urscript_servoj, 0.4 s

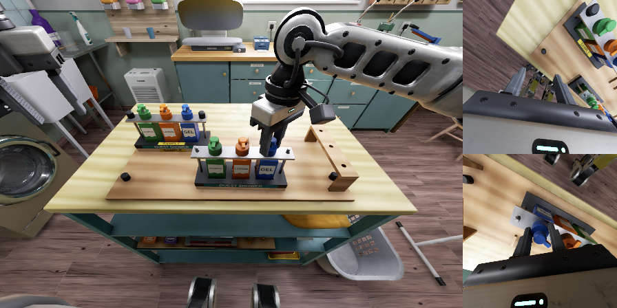R joints 95 27 -80 105 -83 100 -144, 395 -64 146, 0 0 -100, -69 72 0, 33. L joints 117 74 -86 109 108 -115 -106, 350 351 244, 0 0 -100, 56 -83 0, 56. Torso joints 382. Base. Head 5 46. Camera 120 7 396, 69 6 -72, 8 -100 0
servoj([1.6509, 0.4669, -1.4008, 1.8352, -1.4439, 1.7475, -2.5188]) # right
rq_move(179) # right
servoj([2.0460, 1.2891, -1.5033, 1.9099, 1.8914, -2.0112, -1.8463]) # left
rq_move(126) # left
set_torso([0.382])
set_base([0.000, 0.000, 0.0000])
set_head([0.0821, 0.8002])

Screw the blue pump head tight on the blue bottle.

servoj([1.6693, 0.4707, -1.4259, 1.8389, -1.4349, 1.7260, -1.6908]) # right
rq_move(202) # right
